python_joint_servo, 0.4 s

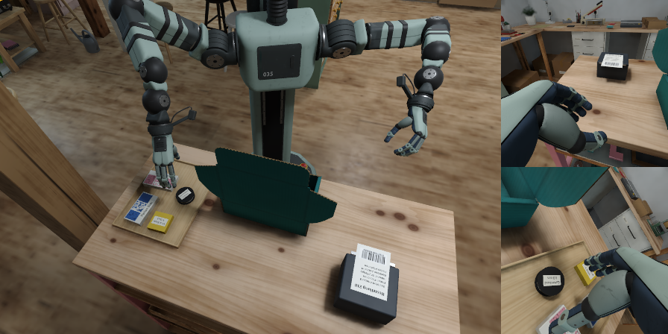R joints 164 47 10 117 37 -4 -34, 483 -340 107, -4 3 -100, 100 -6 -4, 81, tips 13 -10 103, 18 89 104, 3 90 105, -11 90 102. L joints 153 87 41 122 45 -2 -20, 485 277 144, 18 -69 -70, -97 -26 0, 34, tips 12 -16 105, 18 -62 105, 4 -63 105, -10 -63 102. Torso joints 683. Base. Camera 1031 -116 773, -63 -1 -78, 6 100 -5
right.servo_j([2.868, 0.828, 0.172, 2.039, 0.649, -0.073, -0.585])
right.gripper.move(0.081)
right.move_thumb(0.013, -0.010, 0.103)
right.move_index(0.018, 0.089, 0.104)
right.move_middle(0.003, 0.090, 0.105)
right.move_ring(-0.011, 0.090, 0.102)
left.servo_j([2.669, 1.519, 0.716, 2.126, 0.781, -0.033, -0.356])
left.gripper.move(0.034)
left.move_thumb(0.012, -0.016, 0.105)
left.move_index(0.018, -0.062, 0.105)
left.move_middle(0.004, -0.063, 0.105)
left.move_ring(-0.010, -0.063, 0.102)
torso.move(0.683)
base.move(0.000, 0.000, 0.000)

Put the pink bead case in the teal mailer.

right.servo_j([2.863, 1.074, 0.457, 2.022, 1.075, 0.015, -0.604])
left.servo_j([2.670, 1.518, 0.717, 2.126, 0.782, -0.034, -0.355])
left.move_index(0.018, -0.063, 0.106)
